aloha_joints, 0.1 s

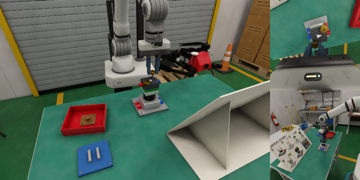R joints -11 10 105 0 64 -168, 511 84 155, 0 0 -100, -3 -100 0, 22. Torso joints 399. Camera 1066 -76 445, -82 13 -55, 17 99 -3
[-0.186, 0.181, 1.841, -0.002, 1.117, -2.926, 0.20, 0.399]

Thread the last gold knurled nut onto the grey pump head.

[-0.186, 0.184, 1.848, -0.002, 1.107, -2.925, 0.11, 0.399]
